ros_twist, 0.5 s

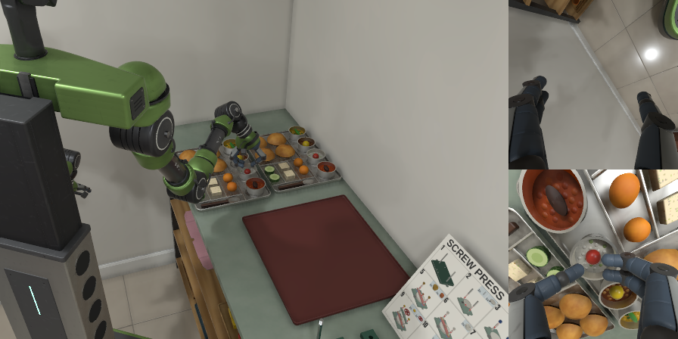R 630 -335 906, 0 -1 -100, -18 98 -1, 22, tips 0 -20 129, 12 19 131, -12 19 131. L 414 294 734, 37 7 -93, -93 11 -36, 126, tips 0 75 145, 12 -74 147, -12 -74 147. Base. Camera -820 -727 2002, 78 20 -59, 26 -96 3

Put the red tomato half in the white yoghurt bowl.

right_twist: {linear: {x: 0.002, y: 0.020, z: 0.022}, angular: {x: -0.02, y: 0.09, z: 0.07}}
right_gripper: {position: 0.051}
right_thumb: {thumb_x: 0.000, thumb_y: -0.034, thumb_z: 0.010}
right_index: {index_x: 0.000, index_y: 0.035, index_z: 0.010}
right_middle: {middle_x: 0.000, middle_y: 0.035, middle_z: 0.010}
left_twist: {linear: {x: 0.000, y: 0.000, z: 0.000}, angular: {x: 0.00, y: 0.00, z: 0.00}}
left_gripper: {position: 0.126}
left_thumb: {thumb_x: 0.000, thumb_y: 0.000, thumb_z: 0.000}
left_index: {index_x: 0.000, index_y: 0.000, index_z: 0.000}
left_middle: {middle_x: 0.000, middle_y: 0.000, middle_z: 0.000}
cmd_vel: {linear: {x: 0.000, y: 0.000}, angular: {z: 0.000}}
